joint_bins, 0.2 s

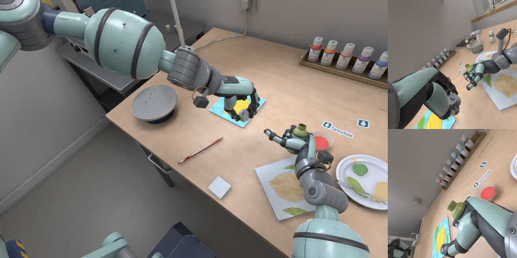R joints 32 24 -35 80 73 -28 65, 669 -57 843, 18 98 -9, 91 -20 -36, 12, tips 15 8 124, 20 34 73, 6 34 72, -9 30 67. L joints 108 24 -125 95 66 -28 63, 617 21 907, 4 -13 -99, -86 50 -10, 18, tips 13 -29 124, 24 -62 125, 6 -61 124, -11 -43 56. Torso joints 358. Camera 296 -185 1354, 36 51 -78, 65 -74 -18

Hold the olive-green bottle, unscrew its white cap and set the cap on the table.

133 130 130 121 123 116 154 38 128 128 128 128 128 128 128 128 128 128 128 128 111 123 136 103 175 132 47 7 128 128 128 128 128 128 128 128 128 128 128 128 128
